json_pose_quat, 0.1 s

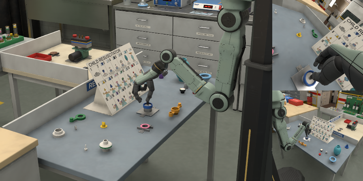R 480 154 76, 0 0 -100, 80 60 0, 19, tips 19 38 148, 31 76 150, 8 76 150, -13 48 79. Base. Camera -915 1670 994, 64 -67 -39, -73 -68 -2
{"arm": {"position": [0.480, 0.154, 0.076], "rotation": [0.001, 0.444, 0.896, 0.002], "gripper": 0.019, "thumb": [0.019, 0.038, 0.148], "index": [0.031, 0.076, 0.150], "middle": [0.008, 0.076, 0.150], "ring": [-0.013, 0.048, 0.079]}, "base": [0.000, 0.000, 0.000]}

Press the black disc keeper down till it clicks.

{"arm": {"position": [0.478, 0.153, 0.059], "rotation": [-0.001, 0.444, 0.896, 0.000], "gripper": 0.021, "thumb": [0.019, 0.036, 0.149]}}
